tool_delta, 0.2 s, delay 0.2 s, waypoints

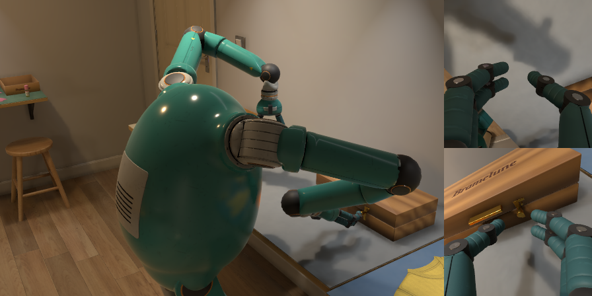R 366 721 1264, 79 38 48, 37 34 -87, 33, tips 0 -26 146, 12 25 147, -12 25 147. L 155 623 1632, 0 100 0, 100 0 1, 24, tips 0 21 146, 12 -20 147, -12 -20 147. Base. Camera 796, -1 37 93, 100 2 0

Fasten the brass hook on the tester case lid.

R506498484499499459501t500500500i500501500m500501500 L500500499500500500501t500500500i500500500m500500500 B500500500
